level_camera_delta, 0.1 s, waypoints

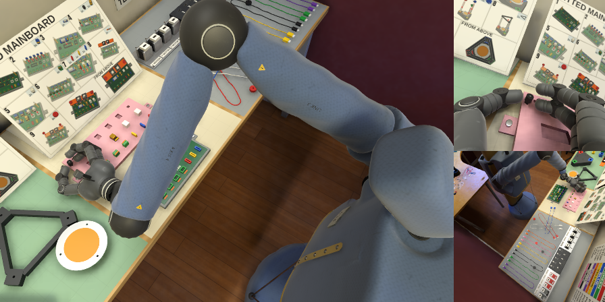R -426 848 472, -80 24 54, 47 -31 83, 20, tips 0 -22 159, 15 20 160, -15 21 160. Base. Camera 1618, 2 85 52, 100 -3 0

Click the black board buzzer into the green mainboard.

R500490500500499500500t500500500i500500499m500500500 B500500500
